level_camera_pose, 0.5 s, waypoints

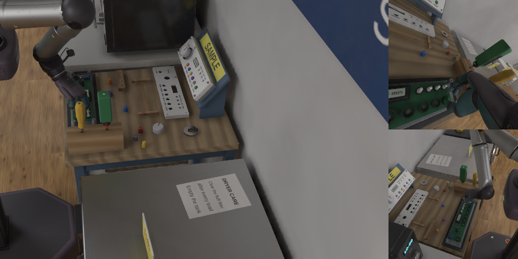R -365 1144 1424, -1 100 -6, 88 -2 -48, 22, tips 15 29 125, 24 65 126, 7 65 126, -10 40 65, -22 39 59. Base. Camera 1209, 3 65 76, 100 -5 0
R409786606499600494588498452022t500500500i500500500m500500500r500500500l500500500 B500500500

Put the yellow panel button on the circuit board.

R445760607498600497571499430024t500498500i500501500m500501500
